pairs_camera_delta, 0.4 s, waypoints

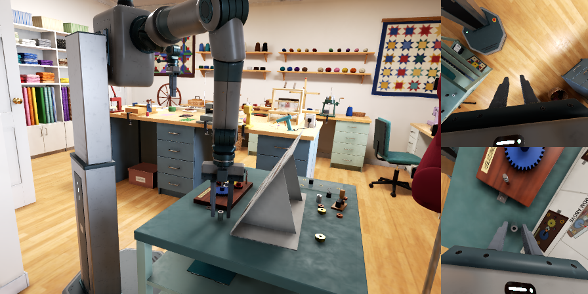R 1 212 888, -5 97 23, 100 6 -5, 38. L -292 -320 1685, -5 97 24, -46 -23 85, 31. Base. Camera 442, 4 -97 -24

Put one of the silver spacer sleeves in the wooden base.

R: position x=-1 y=+0 z=+0 rotation rx=+0.0 ry=+0.0 rz=-0.1 grip=-38 | L: position x=-1 y=+0 z=+0 | base forward=+0 left=+0 turn_left=+0.0
